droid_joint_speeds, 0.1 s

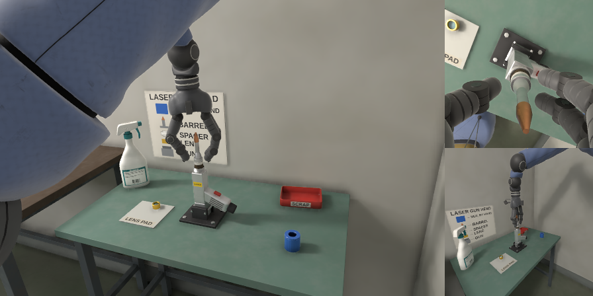R joints -28 133 21 117 -61 25 -123, 646 -465 206, 0 -3 -100, -9 -100 3, 39, tips 0 -31 177, 15 30 179, -15 30 178. Torso joints 438. Base. Camera -152 -473 525, 93 -7 -36, -10 -99 -6

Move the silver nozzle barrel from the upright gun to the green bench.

[0.00, 0.00, 0.00, 0.00, 0.00, 0.00, 0.00, 0.82, 0.000, 0.000, 0.000, 0.000, 0.000, 0.000, 0.000, 0.000, 0.000, 0.000, 0.000, 0.000, 0.00]
